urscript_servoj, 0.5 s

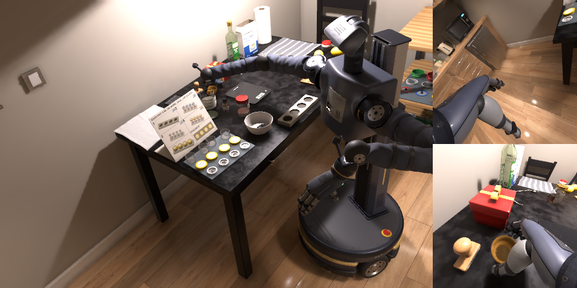R joints 65 69 -66 54 39 -95 143, 450 -774 785, 24 -40 -88, -86 -50 0, 80, tips 15 -1 124, 22 94 125, 4 94 125, -12 95 121, -27 94 107. L joints 47 99 -31 121 93 -65 18, 431 400 940, 0 0 -100, -99 17 0, 96, tips 15 12 123, 21 -106 124, 4 -106 125, -13 -107 122, -28 -104 102. Torso joints 532. Base. Camera 875 1123 1875, -16 -77 -61, -94 31 -15
servoj([1.1276, 1.1986, -1.1512, 0.9414, 0.6743, -1.6500, 2.5004]) # right
rq_move(44) # right
set_thumb([0.015, -0.001, 0.124]) # right
set_index([0.022, 0.094, 0.125]) # right
set_middle([0.004, 0.094, 0.125]) # right
set_ring([-0.012, 0.095, 0.121]) # right
set_little([-0.027, 0.094, 0.107]) # right
servoj([0.8272, 1.7339, -0.5495, 2.1204, 1.6218, -1.1340, 0.3222]) # left
rq_move(0) # left
set_thumb([0.015, 0.012, 0.123]) # left
set_index([0.021, -0.106, 0.124]) # left
set_middle([0.004, -0.106, 0.125]) # left
set_ring([-0.013, -0.107, 0.122]) # left
set_little([-0.028, -0.104, 0.102]) # left
set_torso([0.532])
set_base([0.000, 0.000, 0.0000])

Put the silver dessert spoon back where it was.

servoj([1.2050, 1.2220, -1.1207, 0.9777, 0.6356, -1.7344, 2.4340]) # right
rq_move(43) # right
set_thumb([0.015, 0.000, 0.124]) # right
set_index([0.021, 0.094, 0.125]) # right
set_ring([-0.012, 0.094, 0.121]) # right
set_little([-0.028, 0.094, 0.107]) # right
servoj([0.8272, 1.7333, -0.5489, 2.1205, 1.6214, -1.1348, 0.3227]) # left
set_base([0.000, 0.000, -0.0002])
